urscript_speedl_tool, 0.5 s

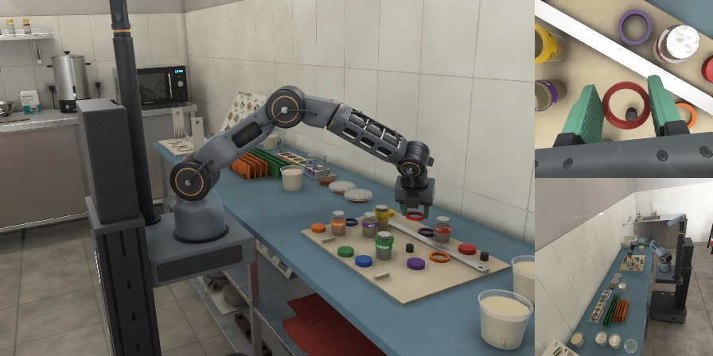R 388 477 1187, 21 88 42, 90 0 -44, 47. Base. Camera 1390, -1 30 95, 100 4 0

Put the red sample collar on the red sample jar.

speedl(in_tool([0.038, 0.104, 0.023, -0.17, -0.01, 0.31]), a=5)
rq_move(153)
set_base([0.000, 0.000, 0.000])
